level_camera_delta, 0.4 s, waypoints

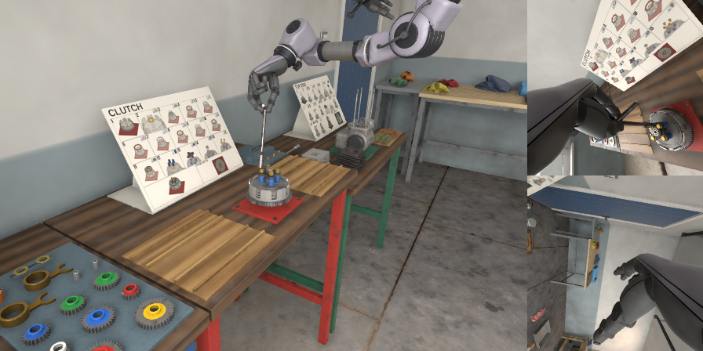R 501 -16 1595, 89 45 -1, 10 -16 98, 96, tips 15 -12 123, 26 105 124, 5 106 125, -16 106 122, -40 102 103. L 7 229 972, 5 83 -56, 99 -12 -9, 0, tips 15 -38 124, 21 -53 126, 5 -54 125, -12 -43 56, -28 -40 51. Base. Camera 492, 1 40 92, 100 -2 0

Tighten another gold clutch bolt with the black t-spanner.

R499500500498499500500t500500500i500500500 L499500495500500500499t504469486i499517492m500514493r500500500l500501501 B500500500
